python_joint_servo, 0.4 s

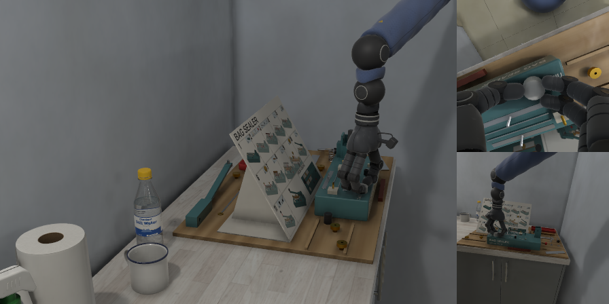R joints 105 42 -124 124 -62 -4 89, 605 -212 84, 1 3 -100, 19 98 3, 22, tips 0 -23 157, 15 21 159, -15 22 159. Torso joints 830. Base. Camera 119 1112 657, 54 -78 -32, -83 -56 -3
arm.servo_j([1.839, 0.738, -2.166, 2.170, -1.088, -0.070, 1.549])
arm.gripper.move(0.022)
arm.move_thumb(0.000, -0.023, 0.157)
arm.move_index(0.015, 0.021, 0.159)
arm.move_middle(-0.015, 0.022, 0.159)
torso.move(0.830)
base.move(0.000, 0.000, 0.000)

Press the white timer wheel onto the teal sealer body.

arm.servo_j([1.810, 0.731, -2.174, 2.149, -1.076, -0.087, 1.534])
arm.gripper.move(0.007)
arm.move_thumb(0.000, -0.006, 0.149)
arm.move_index(0.015, 0.007, 0.153)
arm.move_middle(-0.015, 0.007, 0.153)
torso.move(0.828)
